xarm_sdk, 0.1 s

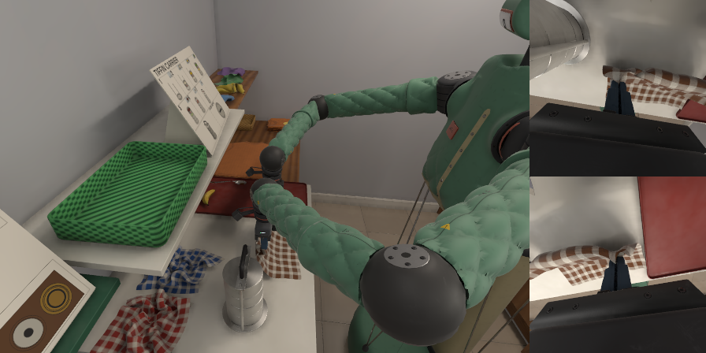R 716 -16 138, 0 0 -100, 0 -100 0, 2. L 716 186 137, -1 -1 -100, 0 -100 1, 2. Base. Camera 653 844 827, 9 -84 -54, -99 -12 2
right.set_servo_cartesian([716.3, -15.8, 138.1, 180.0, 0.2, -0.1])
right.set_gripper_position(16)
left.set_servo_cartesian([716.3, 186.2, 136.7, 179.6, 0.4, -0.1])
left.set_gripper_position(12)
base.move(0.0, 0.0, 0.0)

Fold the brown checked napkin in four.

right.set_servo_cartesian([739.8, -15.7, 132.3, 180.0, 0.0, -0.1])
right.set_gripper_position(9)
left.set_servo_cartesian([740.5, 185.6, 132.7, 179.8, 0.2, -0.1])
left.set_gripper_position(5)
